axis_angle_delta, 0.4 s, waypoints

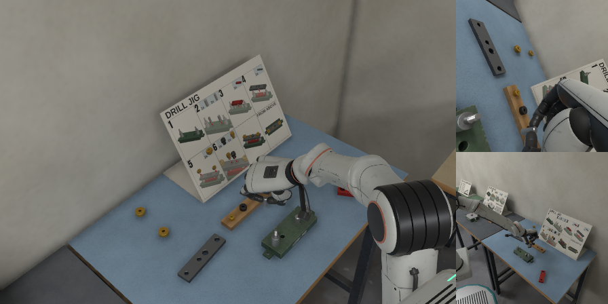R 682 -100 64, 29 -22 -93, 69 72 5, 0, tips 25 52 154, 26 79 156, 9 62 96, -14 57 86, -30 57 78. Base. Camera -98 388 1082, 67 -32 -67, -47 -88 -4

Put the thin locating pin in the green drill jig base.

position: -9.0 0.1 -0.9; rotation: 0.00 0.11 -0.99 5.7; gripper: 0.0; thumb: 0.1 0.9 -0.4; index: 0.2 -0.9 -0.5; middle: 0.0 0.0 -0.5; ring: 0.0 0.1 -0.5; little: 0.0 0.1 -0.4
base: 0.0 0.0 0.0
